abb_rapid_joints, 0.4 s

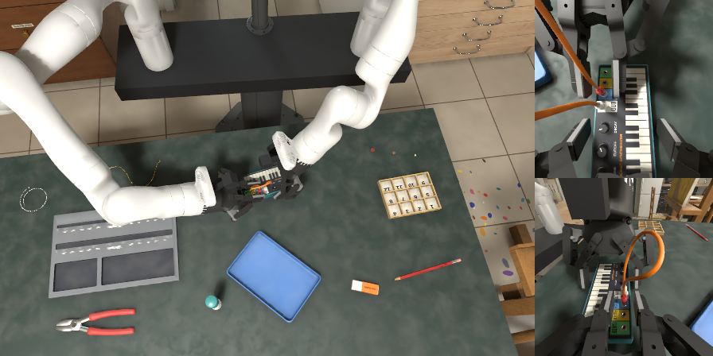R joints -26 76 -57 77 -8 55 105, 567 -64 851, -21 86 -47, 97 24 0, 27. L joints 9 44 -23 99 -22 22 73, 529 -11 825, 11 -49 -87, -97 -23 0, 85. Camera 889 -64 1744, -37 4 -93, 8 100 1
T_ROB_R: MoveAbsJ [-26.0,75.5,-56.9,77.4,-7.6,54.7,105.2], vmax, fine, tool0;
T_ROB_R: g_MoveTo 26.9;
T_ROB_L: MoveAbsJ [9.0,44.4,-22.8,99.4,-22.3,21.6,72.9], vmax, fine, tool0;
T_ROB_L: g_MoveTo 85.4;

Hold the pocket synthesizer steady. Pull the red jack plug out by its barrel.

T_ROB_R: g_MoveTo 0.0;
T_ROB_L: MoveAbsJ [9.0,44.4,-22.9,99.5,-22.3,21.6,72.9], vmax, fine, tool0;
T_ROB_L: g_MoveTo 59.4;
